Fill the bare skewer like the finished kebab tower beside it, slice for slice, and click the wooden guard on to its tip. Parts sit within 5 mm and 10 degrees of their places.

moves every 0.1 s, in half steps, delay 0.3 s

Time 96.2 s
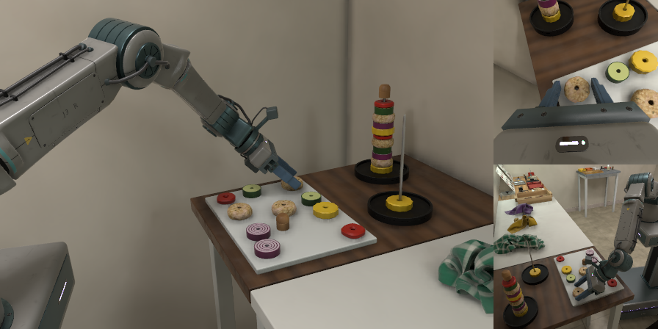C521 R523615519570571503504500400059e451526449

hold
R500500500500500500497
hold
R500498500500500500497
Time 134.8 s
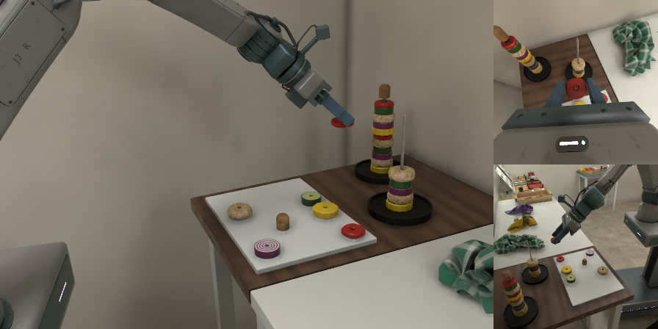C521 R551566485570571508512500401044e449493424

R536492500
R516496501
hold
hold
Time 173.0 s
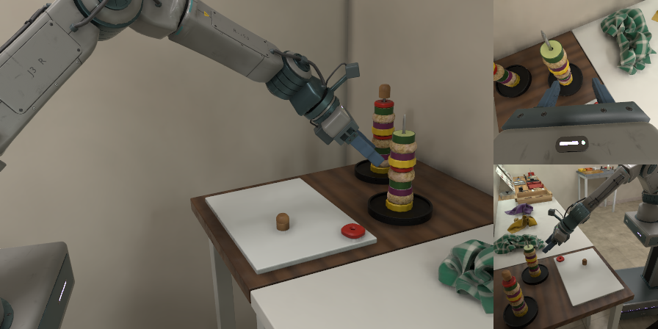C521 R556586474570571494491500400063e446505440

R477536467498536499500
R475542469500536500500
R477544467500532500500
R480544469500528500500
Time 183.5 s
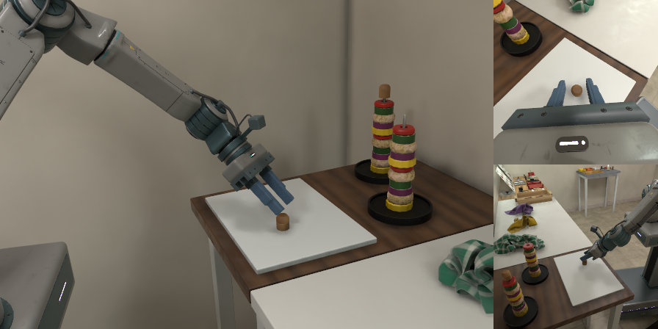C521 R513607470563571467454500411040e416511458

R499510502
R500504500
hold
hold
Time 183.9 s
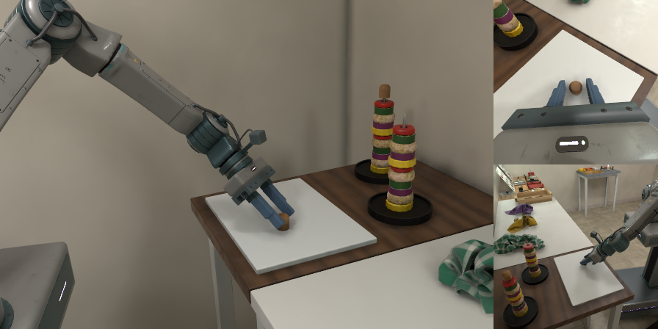C521 R513614469563571467454500411040e416515460

R500498500500500500460
hold
hold
hold
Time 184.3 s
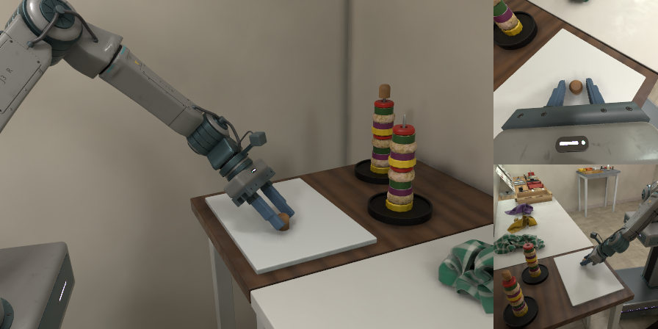C521 R513614469563571467454500411040e416515460

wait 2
R500498500
R500490500
R503476499
R512452503
R524430507500498500500e506466477
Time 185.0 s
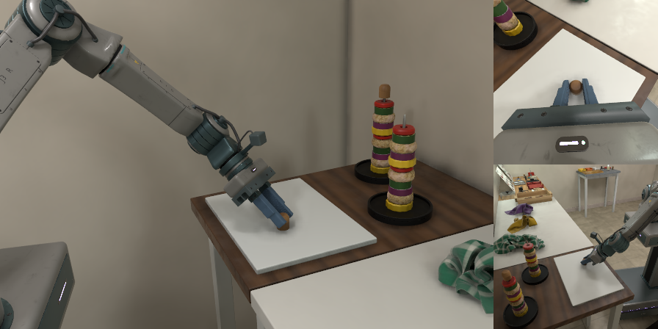C521 R513614469563571467454500411025e416514459

R540418513500492500500
R554412517500482500500
R564414520500472500500
R569420523501466498500
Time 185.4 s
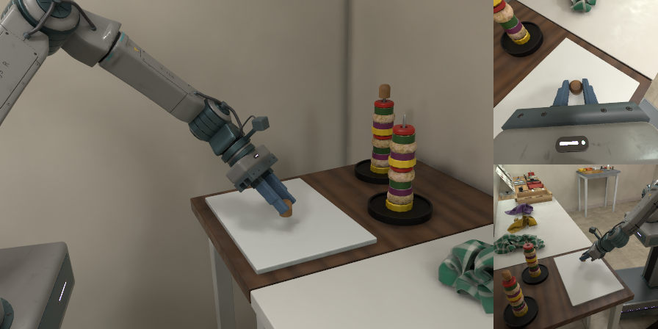C521 R516603471563571468455500411025e418507455

R572424525501464498500
R574430526500462500500
R578434524502462501500
R582438525502464501500
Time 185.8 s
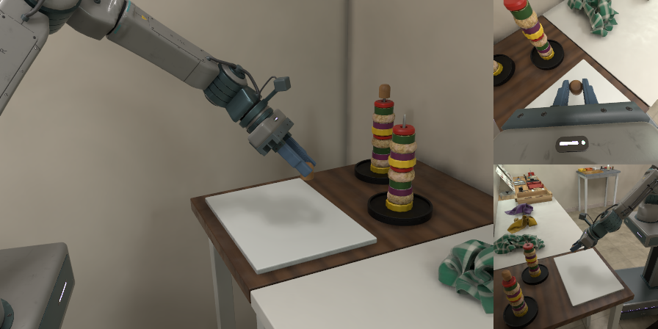C521 R530585475568571482474500403025e426498446

R587440525500466500500
R588444527501470498500
R583452520501480498500
R574464516500490500500
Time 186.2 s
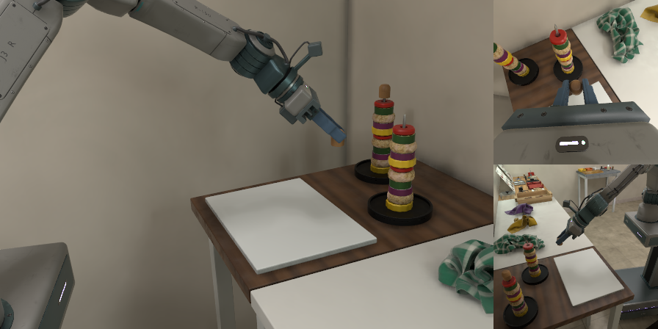C521 R546571481570571500500500400025e440495435

R554480513500496500500
R536490508
R516496501
R504498501
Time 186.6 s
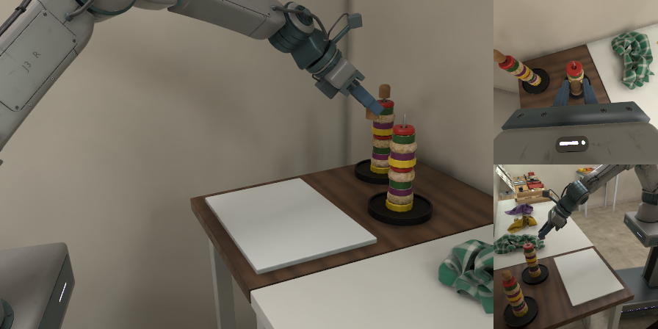C521 R563562485570571509513499401025e453501430

R500500500
hold
R501500498
R509500501
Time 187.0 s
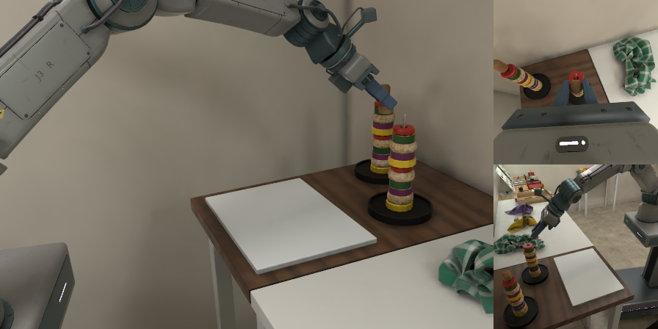C521 R566561485570571509513500401025e455503430

R518500502
R531502504
R540502505
R537502506
R529502503
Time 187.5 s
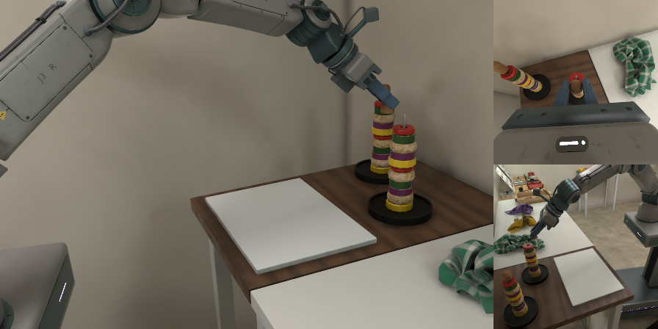C521 R569561486570571509513500401025e458506430

R515504503
R507508500
R500512500
R500516500
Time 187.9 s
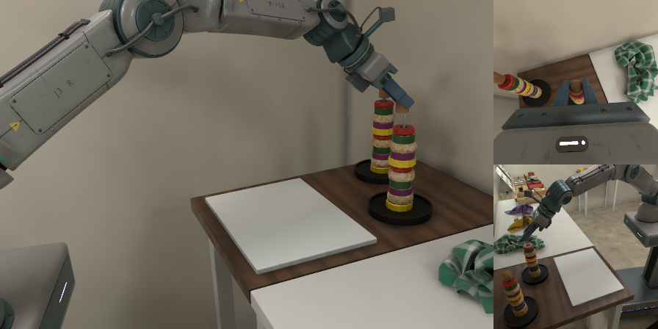C521 R575562487570571509513500401025e463514430

R498518499
R500522500
R501520503
R499518502
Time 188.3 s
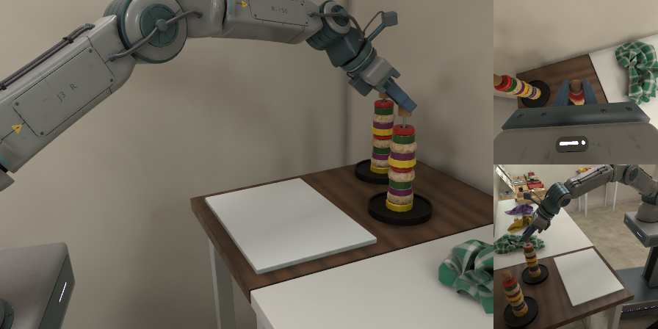C521 R576565487570571509513500401025e463514431

R501518503
R501522503
R501524503501498503500
R501526503
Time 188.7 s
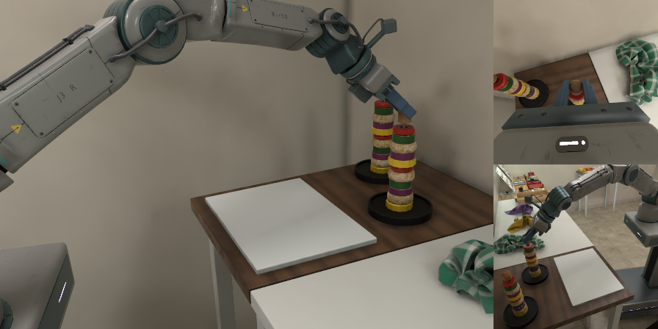C521 R576567486571570509513500401025e463514431

R501528503
hold
hold
R501518503
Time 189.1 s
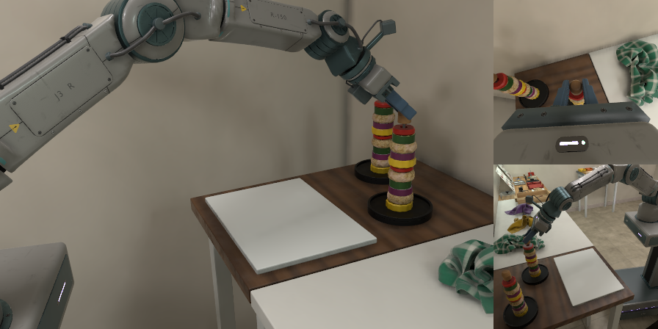C521 R576567486571569510514500401025e463514431

R501510503
R501504503
R501498503
hold
hold
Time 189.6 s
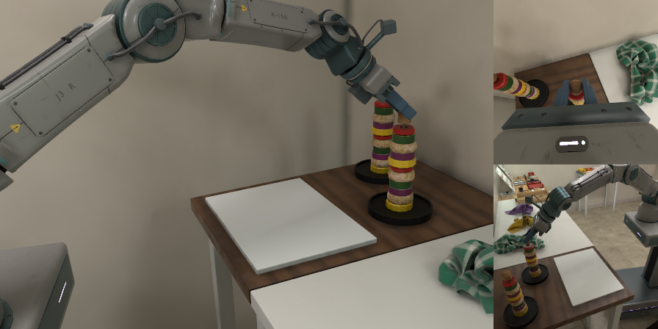C521 R576567486571570510513500401025e463514430

hold
R499500504500500500530
R498500503
R491498503e488490507
R481494496
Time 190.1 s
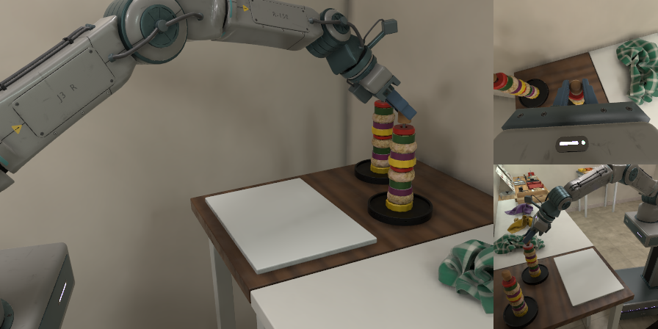C521 R576567486570571509513500401027e463514430

R458484493
R439478490
R421468487
R411464488
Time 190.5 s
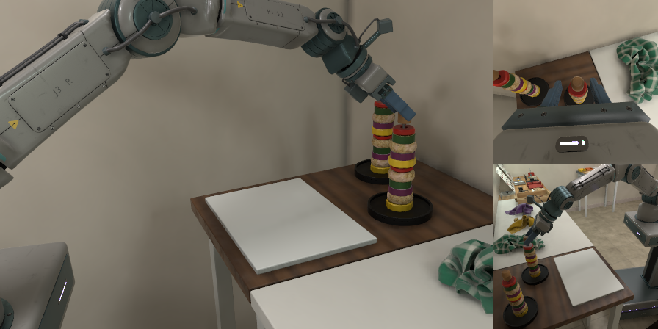C521 R571566487570571509513500401055e459509431

R417464490
R431470491
R454480493
R472488495
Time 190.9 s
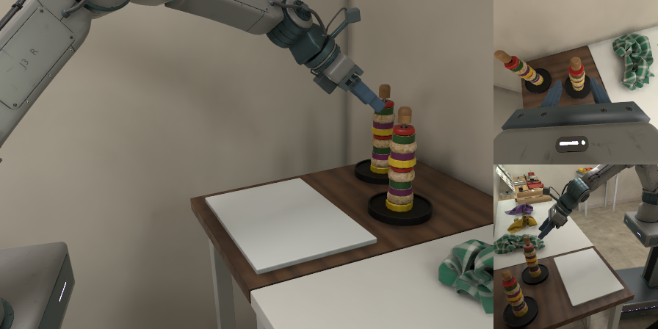C521 R554559484570570510514500401055e445493429

R487496498
hold
R500500500
hold
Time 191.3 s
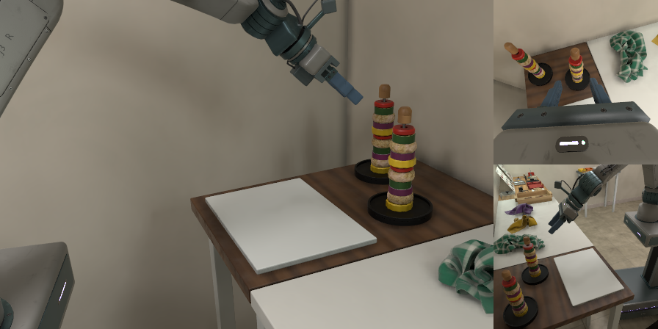C521 R547556483570571509513500401055e439488427

hold
hold
hold
hold
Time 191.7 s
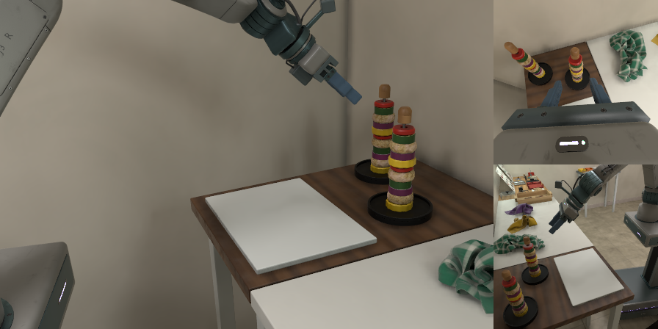C521 R547556483570571509513500401055e439488427

hold
hold
hold
hold
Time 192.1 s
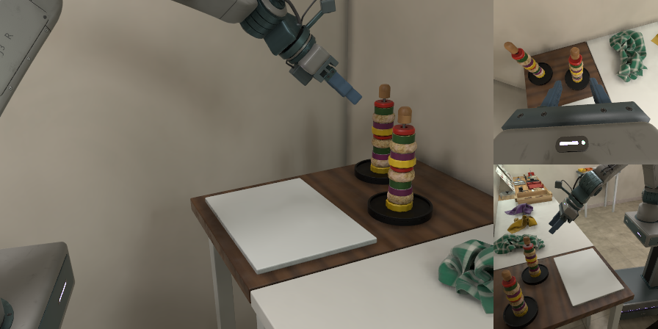C521 R547556483570571509513500401055e439488427

done
